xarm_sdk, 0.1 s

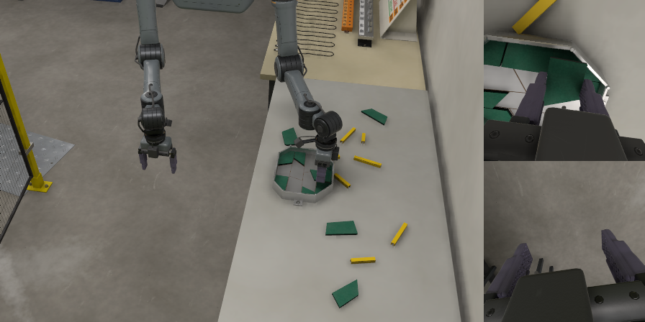R 491 -101 59, 0 0 -100, 0 -100 0, 94. L 437 454 72, 0 1 -100, 100 -5 0, 46. Base. Camera 1803 418 1301, -74 -13 -66, -18 98 1
right.set_servo_cartesian([490.8, -100.7, 59.2, -180.0, 0.1, 0.0])
right.set_gripper_position(850)
left.set_servo_cartesian([436.8, 453.9, 72.1, 179.7, -0.3, 86.9])
left.set_gripper_position(412)
base.move(0.0, 0.0, 0.0)

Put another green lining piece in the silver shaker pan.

right.set_servo_cartesian([490.8, -100.8, 59.3, -180.0, 0.0, 0.0])
left.set_servo_cartesian([420.1, 422.0, 71.1, 179.7, -0.3, 62.9])
left.set_gripper_position(323)
base.move(0.0, -0.1, 0.0)
